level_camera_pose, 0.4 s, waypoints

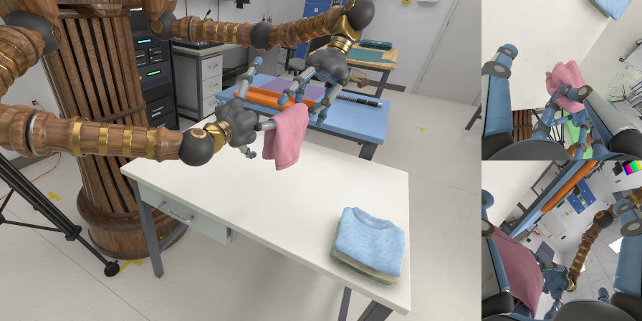R 69 291 686, 53 4 85, -4 -100 7, 195, tips 0 -141 158, 125 0 171, 0 140 161, -110 -3 179. L 198 276 657, -38 87 -31, 63 0 -78, 0, tips 0 9 180, 115 0 177, 0 -11 182, -116 0 177. Base. Camera 1231, 4 57 82, 100 -6 0
R517573422553504585496400507195t500500500i500500500m500500500r500500500 L550569414462587469563500422000t500500500i500500500m500500500r500500500 B500500500

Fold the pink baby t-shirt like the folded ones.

R517573422552504585495400507195t500499500r500503500 L549570414461587469562500422000t500471479i501500500m500543466
